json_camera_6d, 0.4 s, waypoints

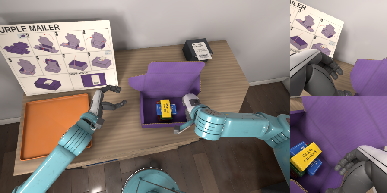R 173 57 635, 10 40 91, -5 -91 40, 43, tips 15 17 124, 21 76 126, 4 76 126. L -95 -2 592, 76 -17 63, 46 83 -33, 40, tips 15 -19 125, 21 -74 125, 4 -74 125. Base. Camera 694, 8 -41 -91
{"right": {"position": [0.173, 0.057, 0.635], "rotation": [-0.994, 0.088, 0.072, -0.052, -0.914, 0.402], "gripper": 0.043, "thumb": [0.015, 0.017, 0.124], "index": [0.021, 0.076, 0.126], "middle": [0.004, 0.076, 0.126]}, "left": {"position": [-0.095, -0.002, 0.592], "rotation": [0.465, -0.534, -0.706, 0.456, 0.828, -0.326], "gripper": 0.040, "thumb": [0.015, -0.019, 0.125], "index": [0.021, -0.074, 0.125], "middle": [0.004, -0.074, 0.125]}, "base": [0.000, 0.000, 0.000]}

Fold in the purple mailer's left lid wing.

{"right": {"position": [0.172, 0.053, 0.720], "rotation": [-0.990, 0.103, 0.091, -0.057, -0.910, 0.411], "gripper": 0.043, "thumb": [0.015, 0.018, 0.124], "index": [0.021, 0.076, 0.125], "middle": [0.004, 0.076, 0.126]}, "left": {"position": [-0.102, -0.081, 0.626], "rotation": [0.370, -0.539, -0.756, 0.517, 0.796, -0.315], "gripper": 0.039, "thumb": [0.016, -0.020, 0.124], "index": [0.021, -0.074, 0.125], "middle": [0.004, -0.074, 0.125]}, "base": [0.000, 0.000, 0.000]}
